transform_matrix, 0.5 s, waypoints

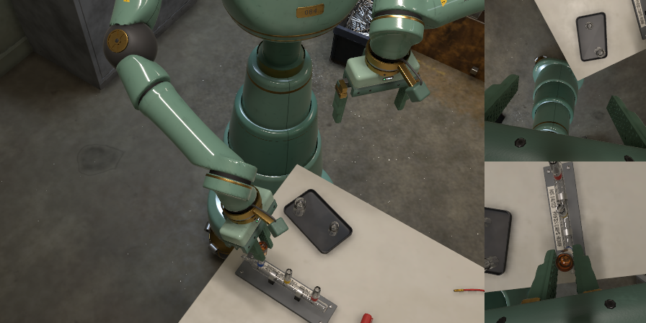R 550 -210 127, 24 24 -94, 71 -71 0, 20. L 411 22 310, 0 0 -100, 0 -100 0, 110. Camera 954 -367 1081, -53 15 -84, 25 97 1
right matrix: 0.664 0.707 0.242 0.550 0.666 -0.707 0.237 -0.210 0.339 0.004 -0.941 0.127; gripper: 0.020
left matrix: 1.000 0.000 -0.001 0.411 0.000 -1.000 0.000 0.022 -0.001 0.000 -1.000 0.310; gripper: 0.110

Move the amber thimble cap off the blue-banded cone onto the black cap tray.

right matrix: 0.664 0.708 0.242 0.548 0.667 -0.706 0.238 -0.206 0.339 0.003 -0.941 0.140; gripper: 0.000
left matrix: 1.000 0.000 0.000 0.411 0.000 -1.000 0.000 0.022 0.000 0.000 -1.000 0.310
